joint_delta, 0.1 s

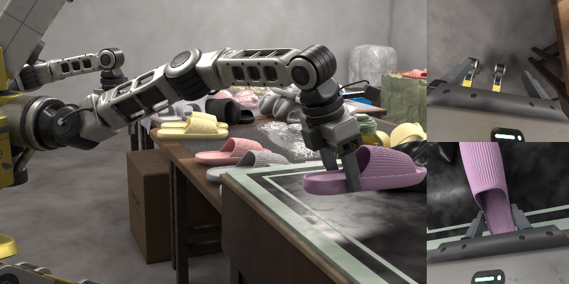R joints 156 61 55 39 70 86 -67, 53 -812 874, 24 -24 -94, -70 -71 0, 56. L joints 101 4 -81 85 100 -101 82, 400 -51 823, 0 0 -100, 0 -100 0, 110. Torso joints 159. Camera -808 -991 1153, 87 44 -24, 45 -89 -1

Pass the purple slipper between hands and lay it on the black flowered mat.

R443455551558490507442491
